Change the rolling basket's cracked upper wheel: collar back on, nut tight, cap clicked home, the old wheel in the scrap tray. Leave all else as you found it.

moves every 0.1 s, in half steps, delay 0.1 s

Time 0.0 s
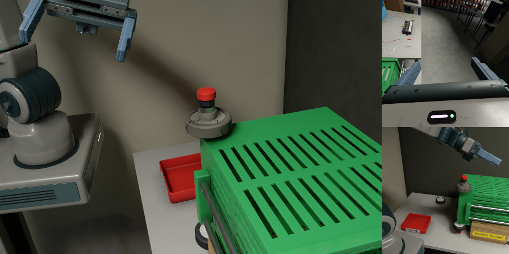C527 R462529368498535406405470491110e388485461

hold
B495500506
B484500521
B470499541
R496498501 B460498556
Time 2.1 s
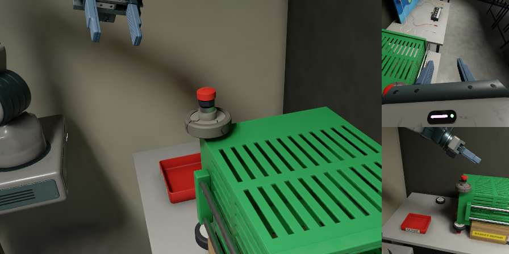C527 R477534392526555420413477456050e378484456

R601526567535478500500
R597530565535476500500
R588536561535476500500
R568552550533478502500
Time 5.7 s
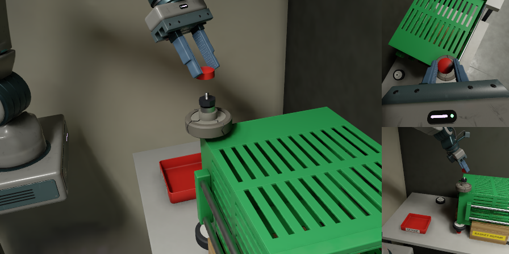C527 R505556410541582459430500429033e397486451

R500500500
R502494501
R506482500
R520478502
R542486507500498500500
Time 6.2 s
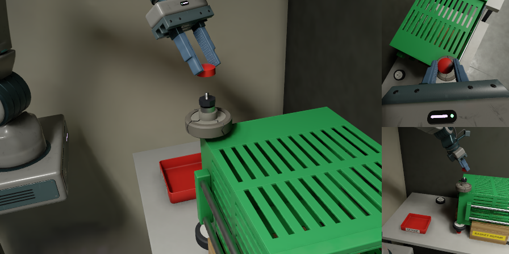C527 R506553410541581459430500429033e398486451

R570506511500494500500
R594520514500492500500
R609528515500492500500
R615530514501492498500
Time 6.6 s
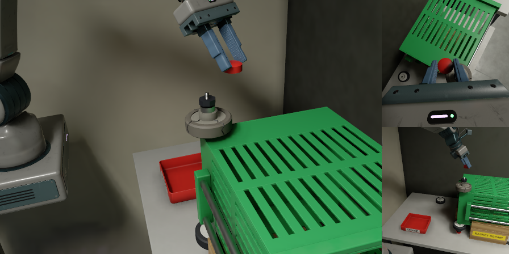C527 R523556412542582461433500426033e413491449

R614532516499492498500
R614534516499490498500
R608542516500490500500
R598556514501492498500
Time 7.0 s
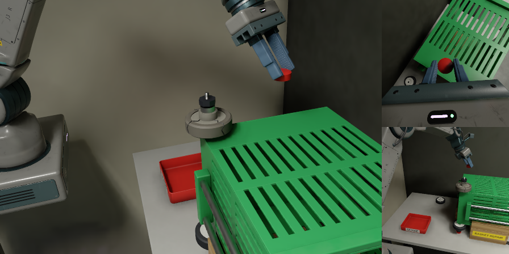C527 R545563416545582464438500422033e433502447

R576570511501494498500
R554580508
R532576504
R516566501
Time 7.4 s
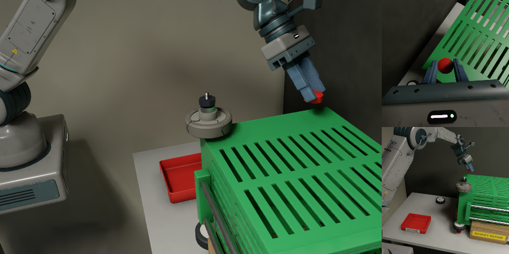C527 R558578417546582465440500420033e445512446

R506550502498498499500
R500532500
R500518500
R498508499
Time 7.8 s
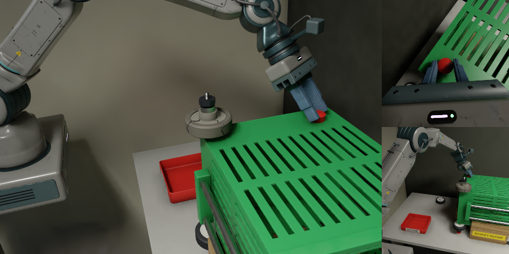C527 R558585417547581465441500420033e446514446

hold
hold
R498504499
R498502499501500502517
hold
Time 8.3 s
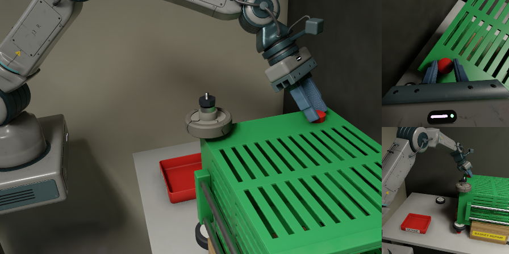C527 R558585417547581465441500420050e446514446

hold
hold
R500496500
R500486500
R498470499500502500500
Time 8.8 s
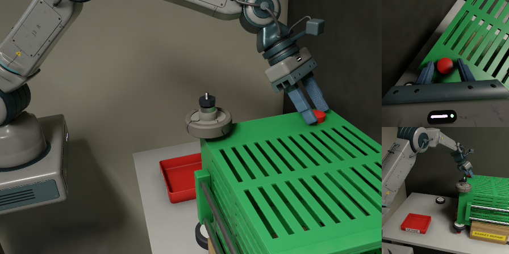C527 R558585417546582465441500420050e446514446

R492444500503506499500
R484426497506510500494
R470426495511520504500
R456442493515528505500
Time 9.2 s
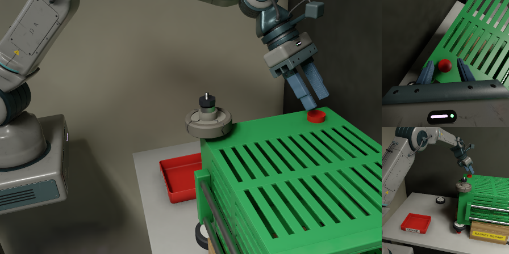C527 R556573417545582465437502423044e443510446

R450460493517532505500
R446472492517534505500
R446484492517534507500
R446490492517534507500
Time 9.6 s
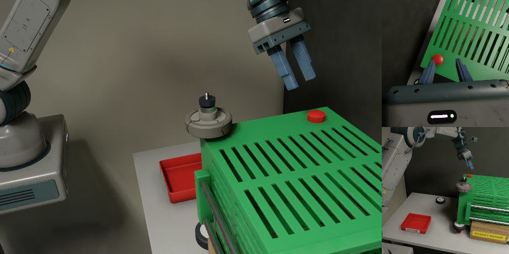C527 R546565415534588467421508439044e439507446

R446490492517534505500
R446490492517536505500
R446492492517534505500
R447492494517534505500
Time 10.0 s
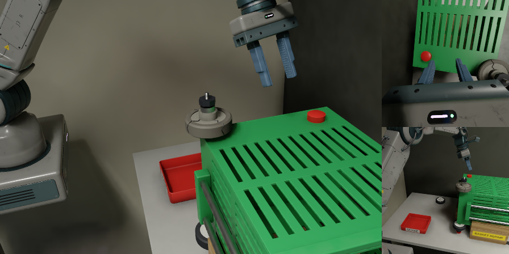C527 R535564414523593471409510461044e435503445

R447490494517534505500
R447490494519534508500
R449492495519534508500
R447492494517534505500
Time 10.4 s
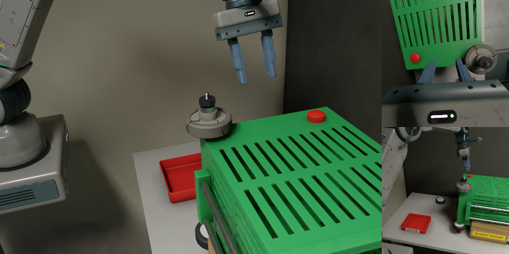C527 R525562413513597478402510484044e431501444

R447490496517534505500
R447490496517534505500
R449490495517534505500
R449492495517534505500
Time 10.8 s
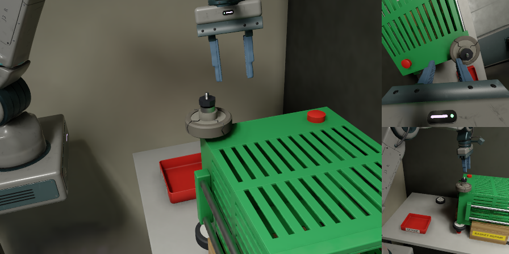C527 R515560412506599488401507509044e426498443

R451496495517532505500
R456504495517530505500
R470516497511520505500
R482522499505512504500
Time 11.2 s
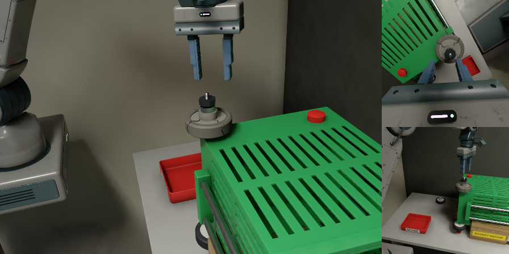C527 R505560411501600499405501531044e422496441

R494518500
hold
R500500500
hold
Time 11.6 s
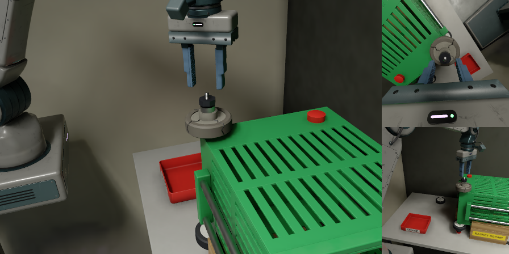C527 R504563411500600500406500534044e422496441

hold
R500500500500542500500
R500500500500586500500
R500500500500612500500
R502500501500612500500
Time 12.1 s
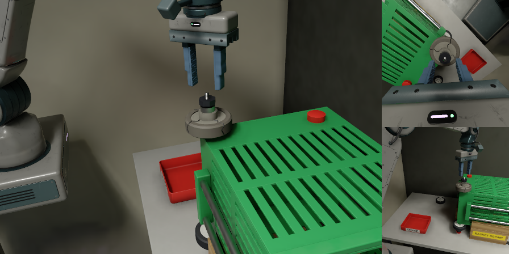C527 R504563411500600500424500565044e422496443

R500500500500612500500
R500500500500614500500
R500500500498614499500
R500500500498614499500
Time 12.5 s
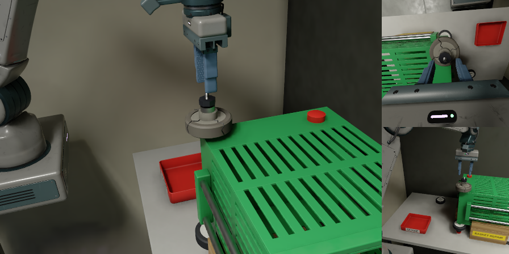C527 R504563411500600500492500600044e424496446

R500500500500612500500
R498500499500614500500
R500500500500614500500
R499500502500614500500
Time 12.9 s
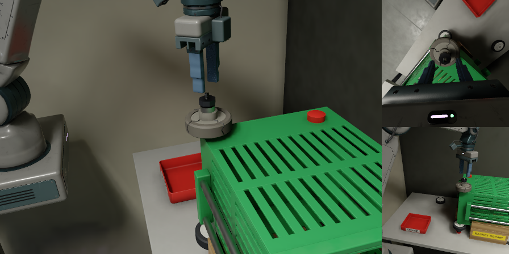C527 R504563411500600500564500576044e425497449

R500500500500612500500
R500500500500612500500
R500500500500612500500
R500500500500614500500
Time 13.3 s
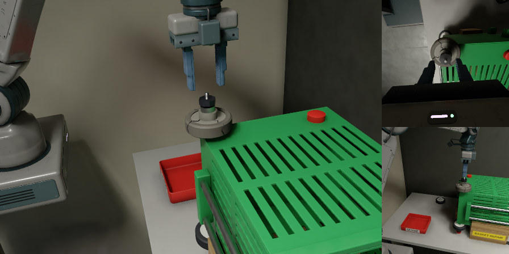C527 R504563411500600500600500510044e426497452

R500500500499614502500
R500500500499608502500
R502506501498578499500
R500512500498548499500
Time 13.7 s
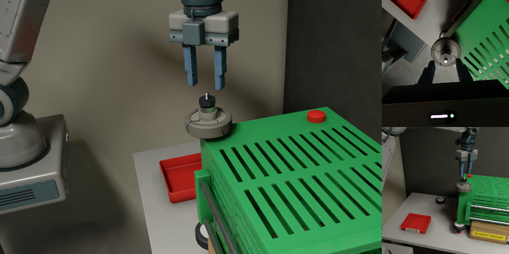C527 R504563411499600500579501439044e428498455

R501522498500532500500
R503532499500530500500
R503536499500522500500
R499532502
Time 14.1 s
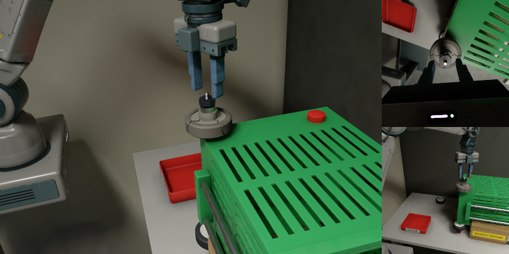C527 R504568411500600500563500422044e430500456

R498520499
hold
hold
R500500500500500500460
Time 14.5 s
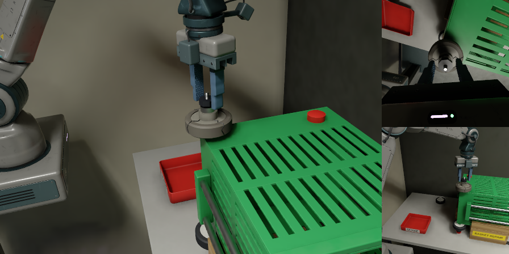C527 R504571411500600500561500421044e430500457

R500500500500500500460
R500500500500500500471
hold
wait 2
R500500500500454500500
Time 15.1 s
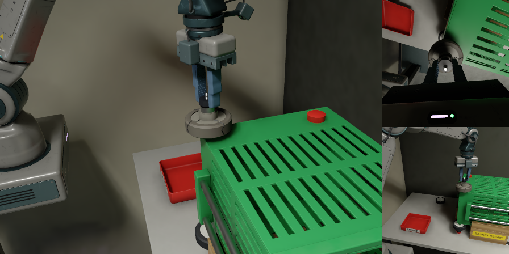C527 R504571411500600500561500421029e430500457

R500500500500408500500
R500500500500380500500
R501500498502378501500
R503500499502378501500
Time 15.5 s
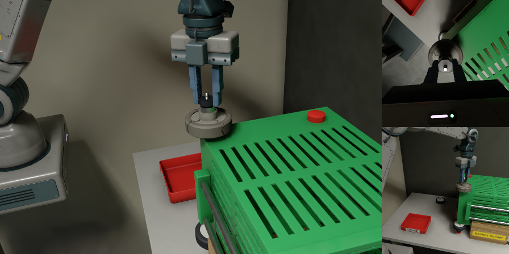C527 R504571411500600500598500480029e428498453

R503500499502380501500
R503500499502380501500
R503500499502378501500
R503500499502378501500
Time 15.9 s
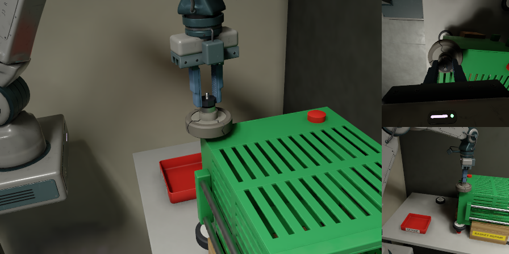C527 R504571411500600500581500558029e426497449

R503500499502378501500
R503500499502378501500
R502500499502378501500
R502500499502380501500
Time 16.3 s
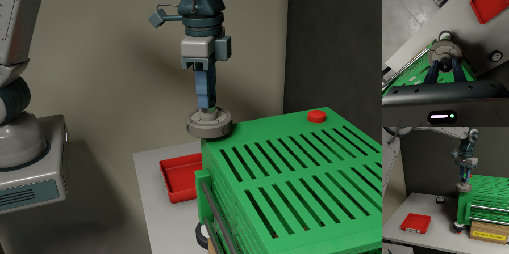C527 R504571411500600499511501599029e424497445

R502500501502380501500
R502500501502380501500
R502500501502378501500
R502500501502378501500
